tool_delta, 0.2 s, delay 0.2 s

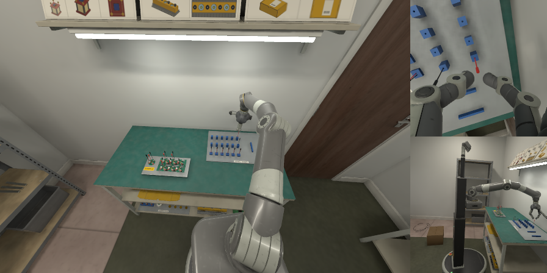R 280 743 819, 4 99 11, 40 -12 91, 13, tips 0 -19 176, 30 121 160, 0 17 178, -30 125 157. Base. Head -7 46. Camera 896, 0 72 70, 100 0 0

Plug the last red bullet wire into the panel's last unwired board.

R502500516500499500501t500500500i500507493m500499500r500500500 B500500500
